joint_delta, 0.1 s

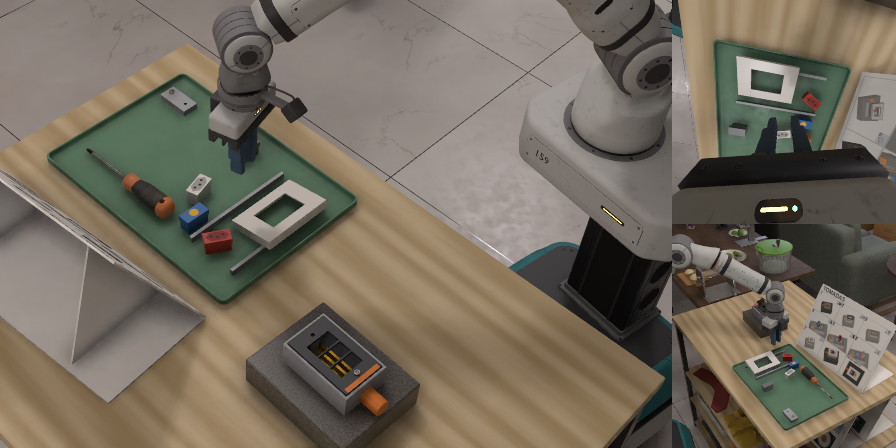R joints 22 40 83 0 57 43, 630 -235 144, 0 0 -100, 91 42 0, 19. Torso joints 483. Camera 1292 722 1320, -44 -49 -75, -79 61 6

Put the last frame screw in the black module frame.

R553522464494515285500
